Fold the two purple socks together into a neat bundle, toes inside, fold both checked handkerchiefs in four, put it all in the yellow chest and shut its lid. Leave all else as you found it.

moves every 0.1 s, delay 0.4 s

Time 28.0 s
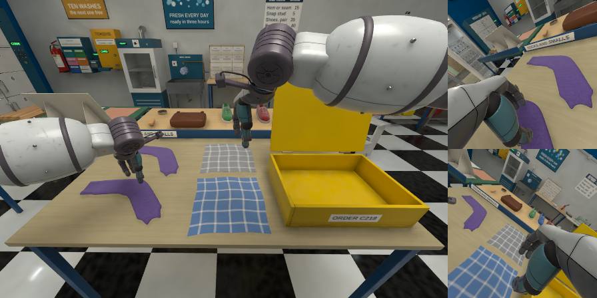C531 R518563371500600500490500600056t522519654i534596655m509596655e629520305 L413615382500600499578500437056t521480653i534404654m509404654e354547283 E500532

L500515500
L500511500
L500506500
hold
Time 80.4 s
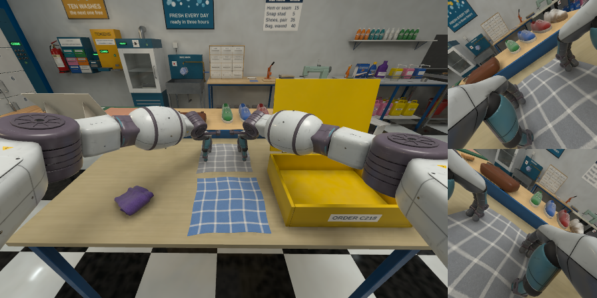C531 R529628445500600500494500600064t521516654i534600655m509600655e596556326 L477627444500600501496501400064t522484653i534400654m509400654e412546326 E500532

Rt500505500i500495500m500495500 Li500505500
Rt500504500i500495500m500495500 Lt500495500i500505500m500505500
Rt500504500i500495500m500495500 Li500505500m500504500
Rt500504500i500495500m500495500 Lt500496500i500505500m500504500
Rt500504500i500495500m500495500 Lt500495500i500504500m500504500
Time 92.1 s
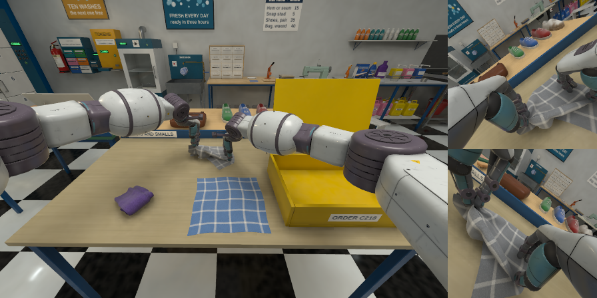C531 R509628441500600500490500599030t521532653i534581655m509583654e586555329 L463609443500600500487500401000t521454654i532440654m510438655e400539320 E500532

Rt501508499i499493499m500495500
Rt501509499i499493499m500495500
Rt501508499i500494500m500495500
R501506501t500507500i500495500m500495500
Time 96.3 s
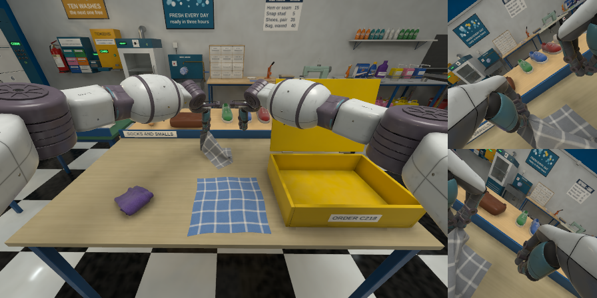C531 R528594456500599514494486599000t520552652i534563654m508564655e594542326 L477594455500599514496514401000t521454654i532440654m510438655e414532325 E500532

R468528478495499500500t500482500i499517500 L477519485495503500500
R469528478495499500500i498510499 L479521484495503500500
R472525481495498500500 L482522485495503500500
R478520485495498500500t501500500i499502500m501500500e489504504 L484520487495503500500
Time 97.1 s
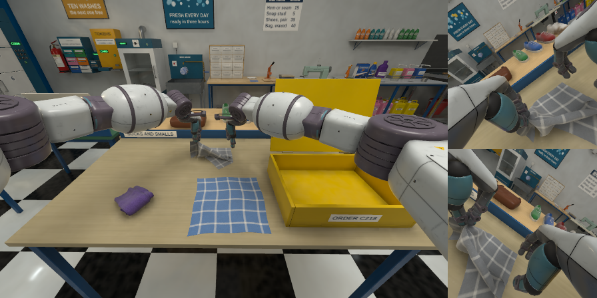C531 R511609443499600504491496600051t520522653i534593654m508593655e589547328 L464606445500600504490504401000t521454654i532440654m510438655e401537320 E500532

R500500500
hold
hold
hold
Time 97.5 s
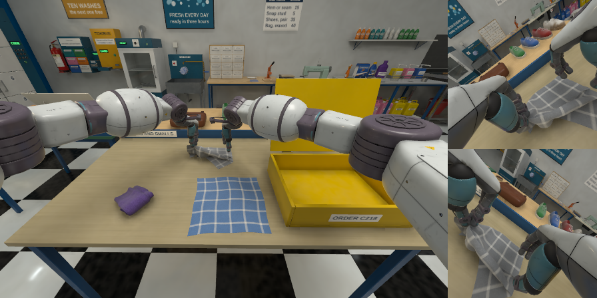C531 R508612440500600500490500600050t521523653i534594655m509593655e587547328 L461609443500600500487500401000t521454654i532440654m510438655e399538319 E500532

hold
hold
hold
hold
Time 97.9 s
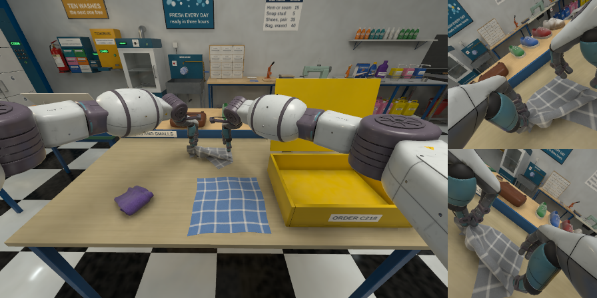C531 R508612440500600500490500600050t521523653i534594655m509593655e587547328 L461609443500600500487500401000t521454654i532440654m510438655e399538319 E500532

R499509499
R499518497
R498526497
R499528498
R499526498
R500522499e498508500
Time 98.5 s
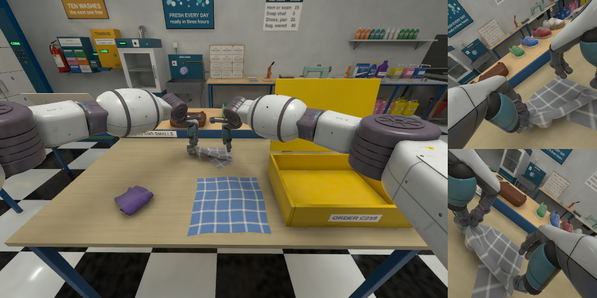C531 R508613441500600500490500600050t521523653i534594655m509593655e587548329 L461609443500600500487500401000t521454654i532440654m510438655e399538320 E500532

R499515500
R500511500
R501507500
R501505500t500502500i500497500m500498500
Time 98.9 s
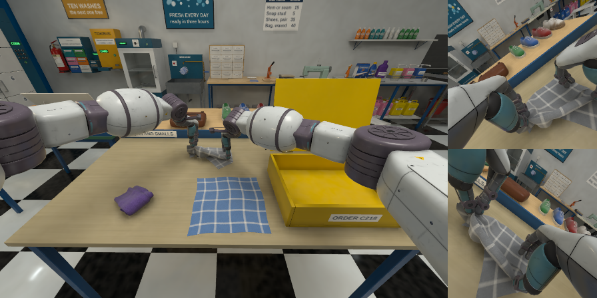C531 R507624439500600500490500600050t521523653i534594655m509593655e587554328 L461609443500600500487500401000t521454654i532440654m510438655e399538319 E500532

Rt500505500i500494500m500494500
Ri500494500
Ri500494500m500494500
Rt500505500i500493500m500494500
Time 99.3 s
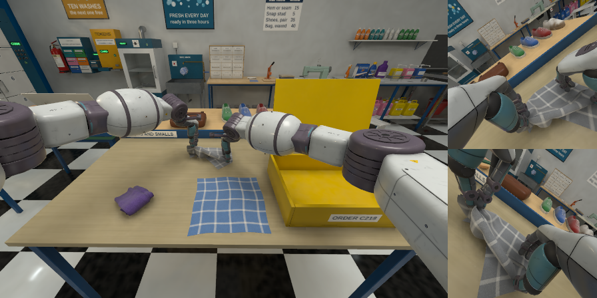C531 R507628440500600500490500600050t521523653i534594655m509593655e586555329 L461609443500600500487500401000t521454654i532440654m510438655e399538320 E500532

Rt500505500i500493500m500494500
Rt500506500i500493500m500494500
Rt500506500i500493500m500494500
Rt500507500i500493500m500494500
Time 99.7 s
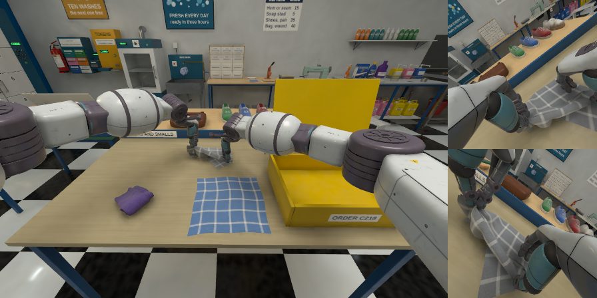C531 R507628439499600500490500600043t521524653i534588655m509587655e586555329 L461609443500600500487500401000t521454654i532440654m510438655e399539320 E500532

Rt500507499i500492499m500494499
Rt500508499i500492499m500494499
Rt501508500i500493500m500494500
Rt501507500i500495500
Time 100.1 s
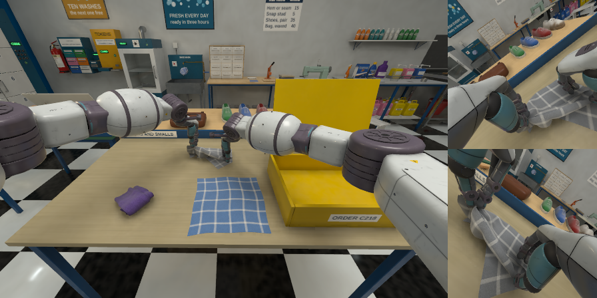C531 R507628439499600500490500600033t521527654i534580655m509579655e586555329 L461609443500600500487500401000t521454654i532440654m510438655e399539320 E500532

Rt501508500i500494500m500495500
Rt500510499i500494500m500494500
Rt500510499i500494500m500495500
Rt500510499i499495499m500494500
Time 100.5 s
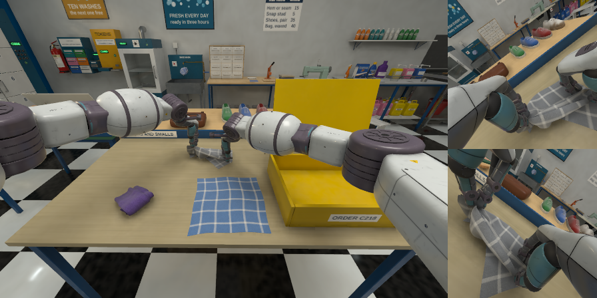C531 R507628439500600500490500600020t521530654i534570655m509571654e586555329 L461609443500600500487500401000t521454654i532440654m510438655e399539320 E500532

Rt501509499
Rt501509499
Rt501509500
hold
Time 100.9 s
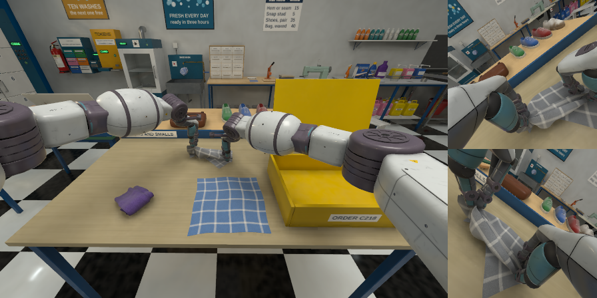C531 R507628439500600500490500600008t521536654i534564655m509565655e586555329 L461609443500600500487500401000t521454654i532440654m510438655e399539320 E500532

Rt500510499
Rt500512499
Rt501508498i500499500
Rt502517495i499494498m499494497
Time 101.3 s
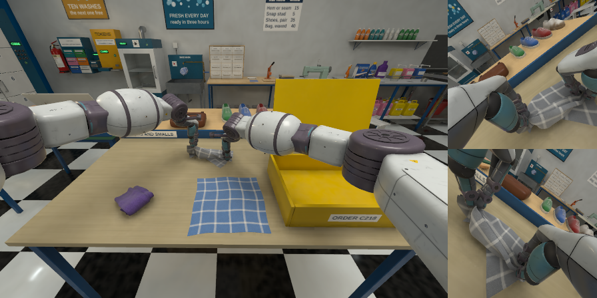C531 R507628439500600500490500600000t521542654i533561655m509561655e586555329 L461609443500600500487500401000t521454654i532440654m510438655e399539320 E500532

Rt503525491i497490496m498489494
Rt503531488i496487495m498487493
hold
hold
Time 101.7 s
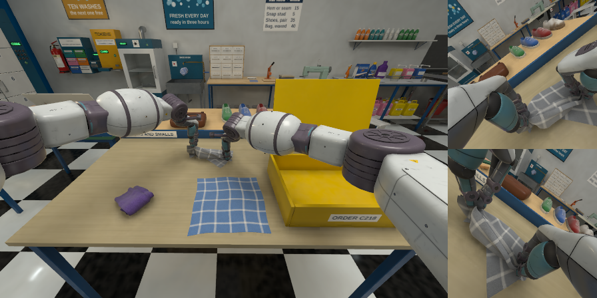C531 R507628439500600500490500600000t521545656i534562655m510563656e586555329 L461609443500600500487500401000t521454654i532440654m510438655e399539320 E500532

hold
hold
hold
R501499500 L499498502
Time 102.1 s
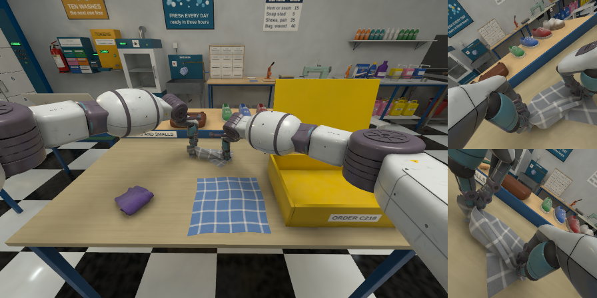C531 R507628440500600500490500600000t522546655i534561655m511562655e586555329 L461609443500600500487500401000t521454654i532440654m510438655e399539320 E500532

R501491500 L499494503
R503480502 L501490504
R505471503 L504487504
R508465506e503481500 L506484505
R512463510501500500500 L509483508501499500500
R515464513502501500500 L513483510503498500500
R517466515504501500500 L516484512504498500500
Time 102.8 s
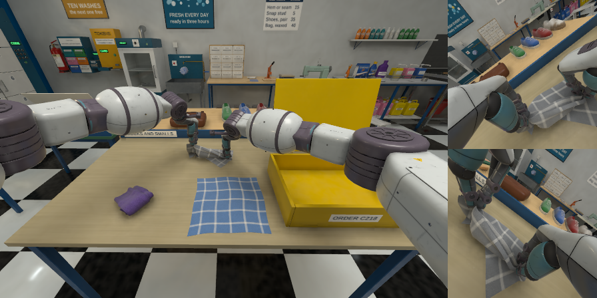C531 R507624439500600500490500600000t522546655i534561655m511562655e587554328 L461607443500600500487500401000t521454654i532440654m510438655e399538319 E500532

R520469517505501500500 L519487512505497500500
R523471518505501500500e507487498 L520490512505497500500
R524477517504501500500e507488497 L519493511505497500500
R523483516505501500500 L516494510505497500500
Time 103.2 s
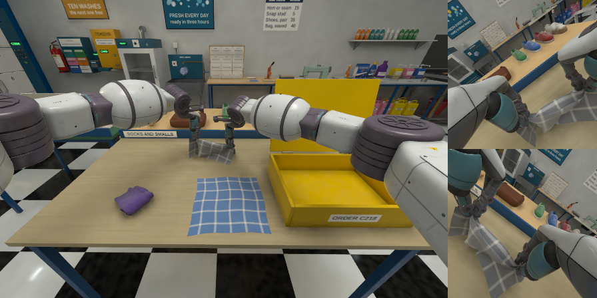C531 R512609443500600502491498600000t522546655i534561655m511562655e589547328 L464600447501600501489501401000t521454654i532440654m510438655e404535322 E500532

R520488514505501500500 L514495508505497500500
R516493511504501500500 L511497506504498500500
R509496506503501500500 L506498503503499500500
R503499502
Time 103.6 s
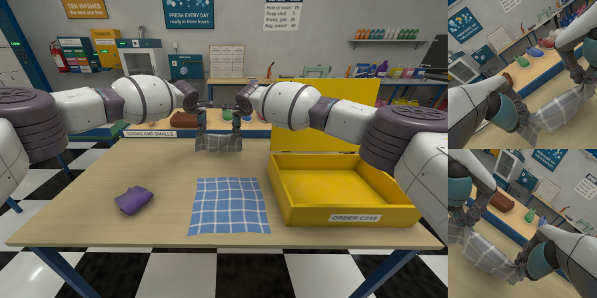C531 R521598451500600508492492599000t522546655i534561655m511562655e591542327 L472595452501600508493508401000t521454654i532440654m510438655e410533324 E500532

L499500500
hold
hold
hold
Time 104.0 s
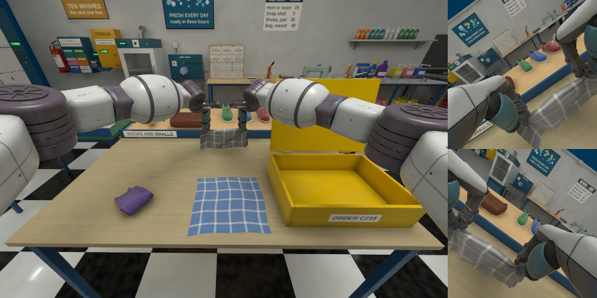C531 R527594456500599514494486599000t522546655i534561655m511562655e593541327 L477594455500599513496513401000t521454654i532440654m510438655e414533325 E500532

hold
hold
L500500500
hold
hold
